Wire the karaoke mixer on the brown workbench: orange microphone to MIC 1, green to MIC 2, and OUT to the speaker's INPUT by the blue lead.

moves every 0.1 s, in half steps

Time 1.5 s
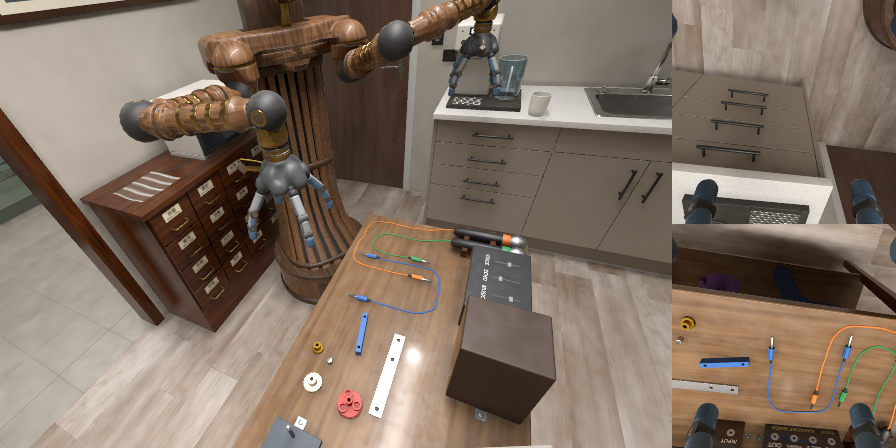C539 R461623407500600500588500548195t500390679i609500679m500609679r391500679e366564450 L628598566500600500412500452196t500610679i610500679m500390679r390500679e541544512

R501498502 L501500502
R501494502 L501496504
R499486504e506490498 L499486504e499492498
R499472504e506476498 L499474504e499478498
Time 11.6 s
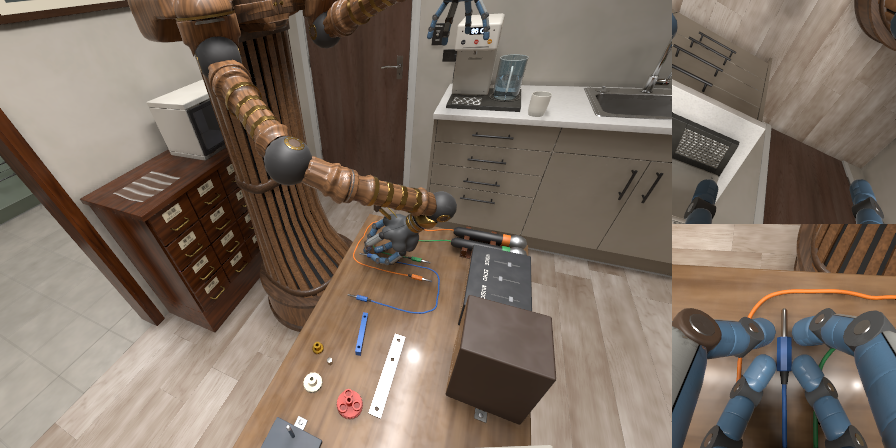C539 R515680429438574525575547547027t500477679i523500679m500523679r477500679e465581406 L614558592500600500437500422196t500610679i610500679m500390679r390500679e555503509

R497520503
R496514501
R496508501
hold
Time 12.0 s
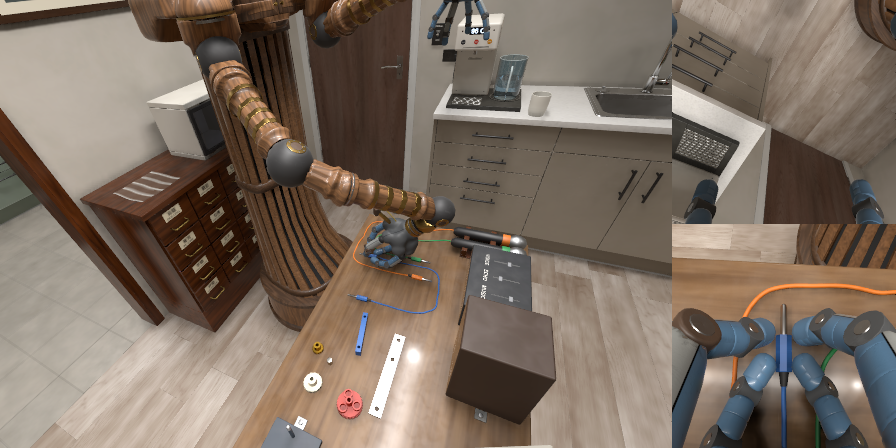C539 R515683429438574525575547547026t500477679i523500679m501522678r478498678e466582407 L614558592500600500437500422196t500610679i610500679m500390679r390500679e555503509

Rm498502501r498502501
Rm498503502r498503502
Rt500503500i498500500m498500501r500503501
R494508502t500505500i495500500m498497501r503502501
R494512502t500505500r503502501
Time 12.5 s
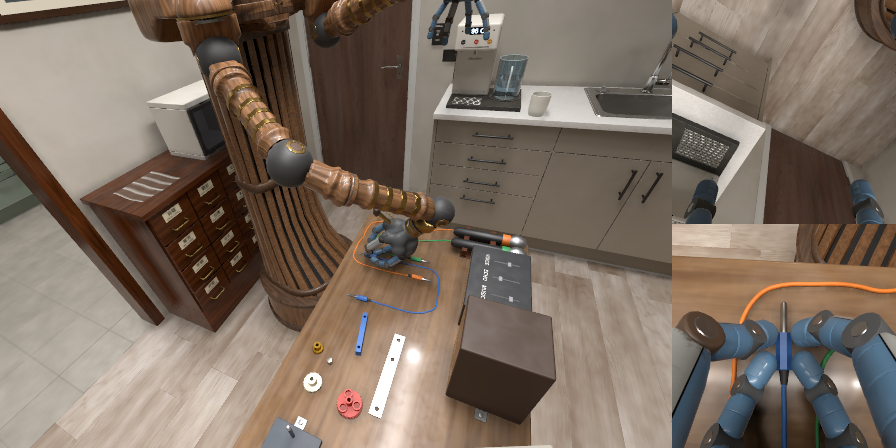C539 R515684429438575525575547546019t500480679i520500679m503518678r482497678e466583408 L614558592500600500437500422196t500610679i610500679m500390679r390500679e555503509

Rt500505500i495500500m497503501r497503501
Rt500503499i496500498m496498499r502504499
Rt500509495i487500493m496488494r512504494
Rt500514491i479500487m496479489r521504489
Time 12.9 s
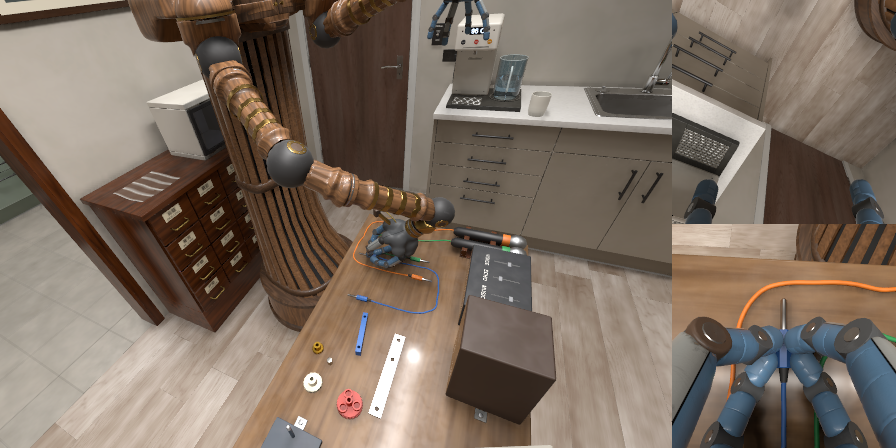C539 R515685429438575525575547546008t500487676i512500675m505515677r485495677e466583408 L614558592500600500437500422196t500610679i610500679m500390679r390500679e555503509

Rt500514492i479500487m496477487r523504487
Rt500499499i501500502m495494500r506505500
Rt500488502i507500501m493487492r513507492
Rt500488502i506500501
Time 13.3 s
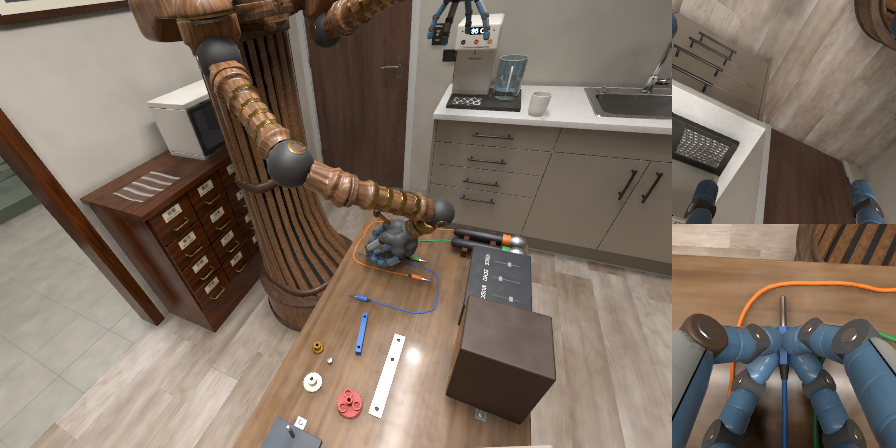C539 R515685430438574525575547546012t500482676i514498676m506514677r486494677e466583408 L614558592500600500437500422196t500610679i610500679m500390679r390500679e555503509

Rt500488503i506501501r513508492
Ri508502502m492488493r511508494
Ri509502502
Ri509501502r511508493
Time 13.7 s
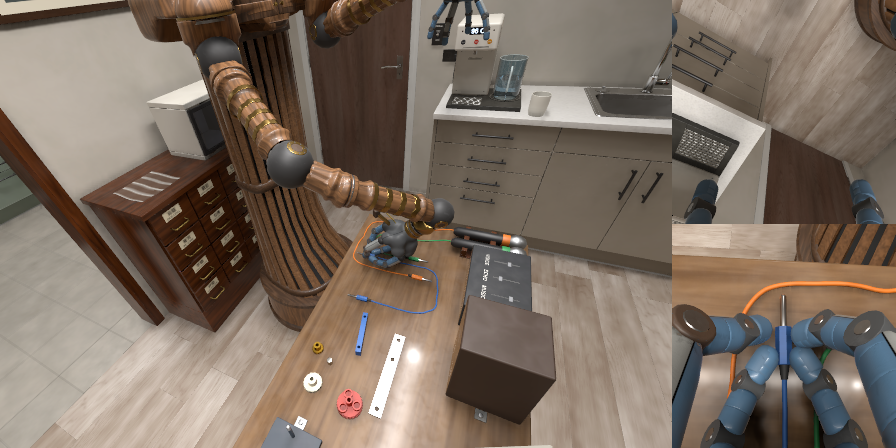C539 R515685430438574525575547547020t500473679i523500678m507513676r487494676e466583408 L614558592500600500437500422196t500610679i610500679m500390679r390500679e555503509

hold
hold
hold
R502486499498494501500e516488505
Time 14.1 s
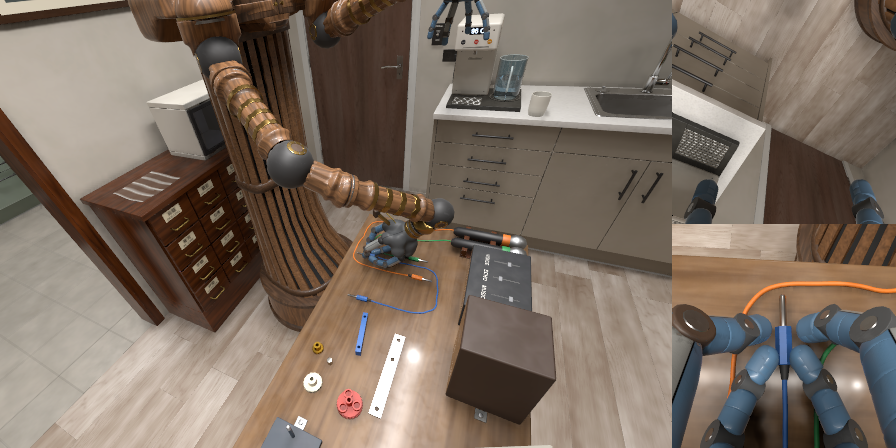C539 R515685429438574524575547547021t500473679i527500679m507513676r487494676e466583408 L614558592500600500437500422196t500610679i610500679m500390679r390500679e555503509

R507470496498490501500e522476503
R514454491500486500500
R518444490500480500500
R526438485500474500500
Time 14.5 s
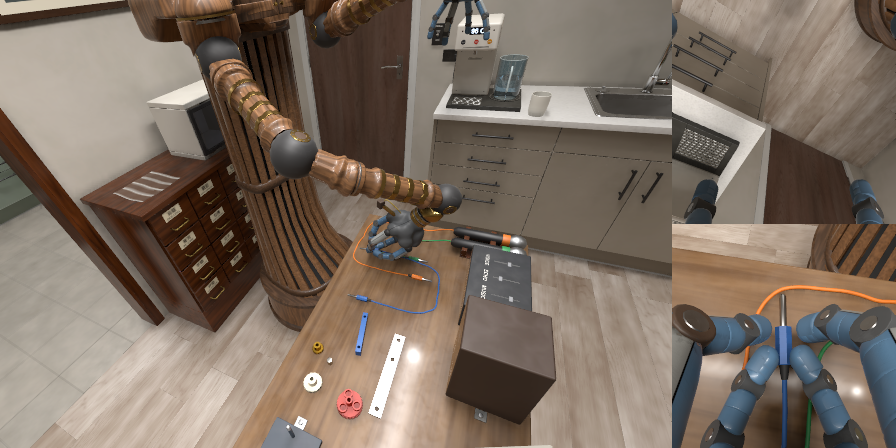C539 R518676427436575517569547554021t500473679i527500679m507513676r487494676e469577407 L614558592500600500437500422196t500610679i610500679m500390679r390500679e555503509

R531438481501468502500e555446517
R537442477499464503500e565434524
R540446474499462503500e558446529
R539448472501464502500e548460528
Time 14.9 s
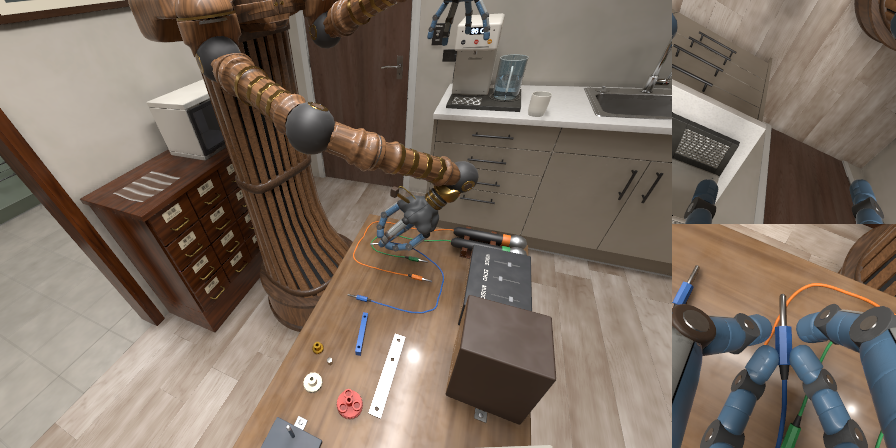C539 R526663421432574500552548571021t500473679i527500679m507513676r487494676e480564411 L614558592500600500437500422196t500610679i610500679m500390679r390500679e555503508

R537448473500464500500
R535448471498462501500
R534450469499462503500
R533448468499464503500
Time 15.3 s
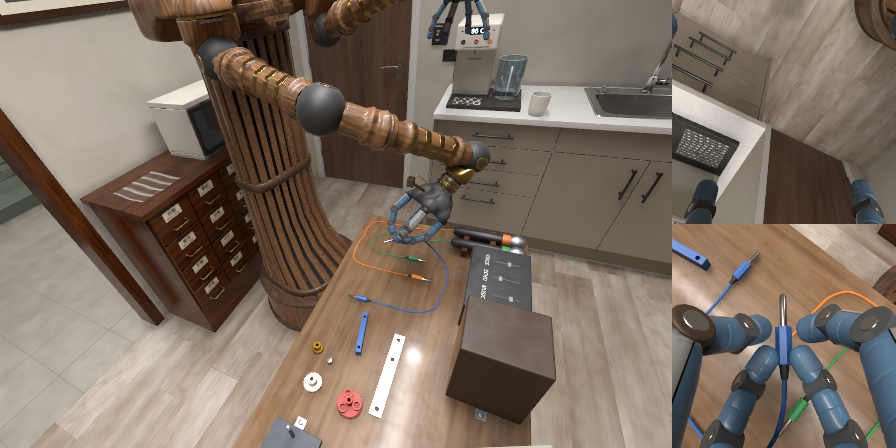C539 R536651413435573479527548583021t500473679i527500679m507513676r487494676e487556414 L614558592500600500437500422196t500610679i610500679m500390679r390500679e555503508

R531446466498464501500e522456514
R528448465498462501500
R528448463498462501500
R525448462498464501500
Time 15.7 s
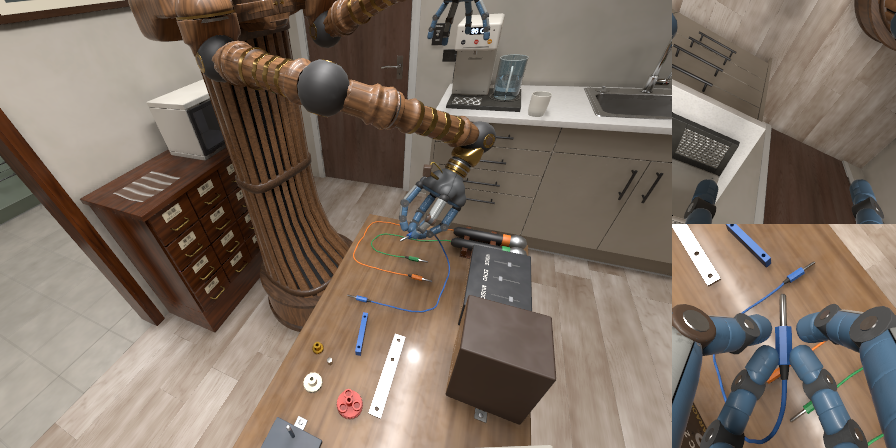C539 R543639404443572461502549587021t500473679i527500679m507513676r487494676e489546415 L614558593500600500437500422196t500610679i610500679m500390679r390500679e555503508

R524446460496464501500
R521446461496464501500e500454500
R516444461498464501500e494452494
R512440460498462501500e483450487
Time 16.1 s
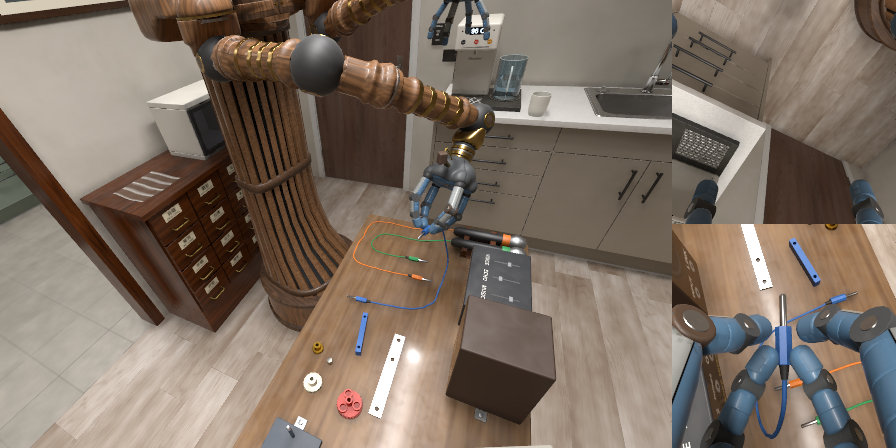C539 R549627395455571445477550583021t500473679i527500679m507513676r487494676e487535414 L614558592500600500437500422196t500610679i610500679m500390679r390500679e555503509

R504438463498462501500e475446483
R495434461496464501500e468442481
R490430459494464502500e459436480
R484428459496464501500e449440475
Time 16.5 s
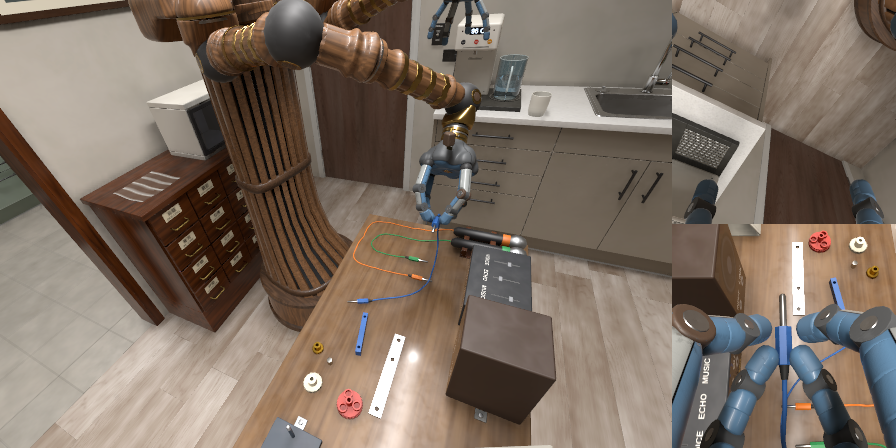C539 R549613385472568432454552572021t500473679i527500679m507513676r487494676e479520409 L614558592500600500437500422196t500610679i610500679m500390679r390500679e555503509

R477428463496466501500e437448469
R471428465496466501500
R468426469494464502500
R460424476494468502500e415450474
